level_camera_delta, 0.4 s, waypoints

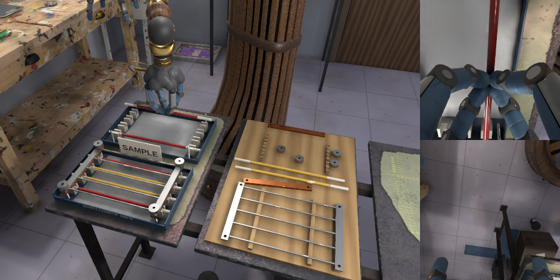R -420 493 1440, 0 100 0, 63 0 -77, 195, tips 0 -110 179, 109 0 179, 0 109 179, -109 0 179. L -156 661 936, -4 100 1, -51 -3 86, 4, tips 0 12 175, 12 -1 175, 2 -12 175, -11 1 175. Camera 730, 0 65 76, 100 1 0

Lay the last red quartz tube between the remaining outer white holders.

R500500500500500500500 L500517500500500500496t502484490i466515470m488533472r530482474
